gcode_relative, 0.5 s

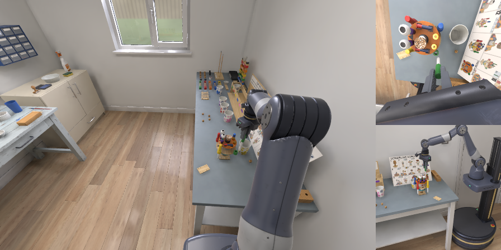R 569 -113 1003, -2 -1 -100, 44 -90 0, 14. Base. Camera 26 157 1528, 76 3 -65, 5 -100 0

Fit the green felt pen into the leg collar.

G91 G1 X8.9 Y8.9 Z-8.7 A-0.3 B-0.3 C2.7 S0.3
